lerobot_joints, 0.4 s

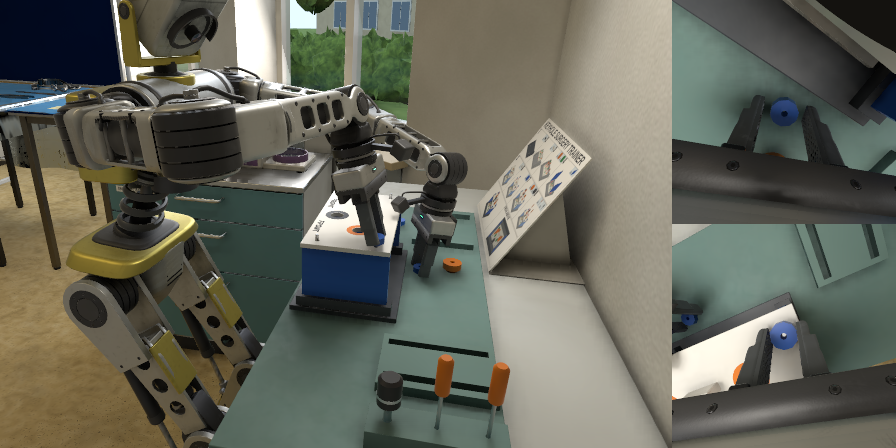R joints 100 34 -94 109 -99 87 -97, 462 -111 169, 29 -4 -96, -14 -99 0, 26. L joints 83 12 -97 55 97 -83 -116, 533 74 29, -14 -5 -99, -38 93 0, 40. Torso joints 375. Base. Camera 567 -849 496, -21 90 -39, 97 24 2
{"right_j1.pos": 99.8, "right_j2.pos": 34.4, "right_j3.pos": -93.9, "right_j4.pos": 108.7, "right_j5.pos": -98.6, "right_j6.pos": 86.6, "right_j7.pos": -97.1, "right_grip.pos": 24, "left_j1.pos": 83.1, "left_j2.pos": 12.0, "left_j3.pos": -97.2, "left_j4.pos": 54.7, "left_j5.pos": 97.4, "left_j6.pos": -83.0, "left_j7.pos": -116.0, "left_grip.pos": 37, "t1.pos": 374.7, "forward.pos": 0.0, "left.pos": 0.0, "turn_left.pos": 0.0}

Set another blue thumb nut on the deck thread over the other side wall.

{"right_j1.pos": 99.8, "right_j2.pos": 34.4, "right_j3.pos": -93.8, "right_j4.pos": 108.8, "right_j5.pos": -98.6, "right_j6.pos": 86.6, "right_j7.pos": -97.1, "right_grip.pos": 0, "left_j1.pos": 83.1, "left_j2.pos": 12.0, "left_j3.pos": -97.2, "left_j4.pos": 54.7, "left_j5.pos": 97.4, "left_j6.pos": -82.9, "left_j7.pos": -116.0, "left_grip.pos": 0, "t1.pos": 374.7, "forward.pos": 0.0, "left.pos": 0.0, "turn_left.pos": 0.0}
